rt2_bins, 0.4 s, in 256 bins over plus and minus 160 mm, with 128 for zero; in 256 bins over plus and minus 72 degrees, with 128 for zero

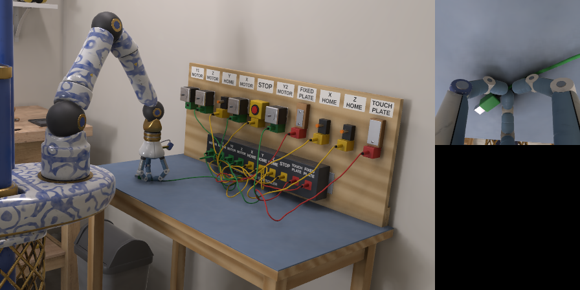R 421 71 -1, 0 -1 -100, -37 -93 1, 6, tips 0 -9 132, 14 8 130, -7 5 132. Base. Camera -685 -1463 582, 66 72 -23, 74 -66 7

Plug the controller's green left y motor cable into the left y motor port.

0 128 128 130 128 128 128 255 128 128 128 128 128 128 128 128 128 128 128 128
